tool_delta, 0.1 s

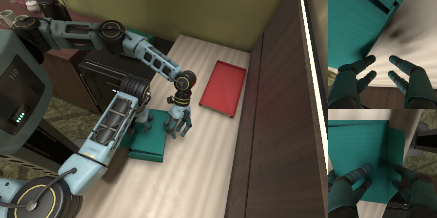R -79 567 285, -7 100 1, -99 -7 14, 44, tips 19 -31 132, 19 29 131, -19 30 130, -19 -32 131. L 78 607 274, -7 87 -50, 88 29 38, 25, tips 19 21 131, 19 -21 131, -19 -20 131, -19 20 131. Base. Camera 1534, 4 84 54, 100 -4 0

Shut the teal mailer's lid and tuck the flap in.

R500505467509500500501t500500500i500500500m500500500r500502499 L500500500500500500502t500501500i500498501m500500500r500500500
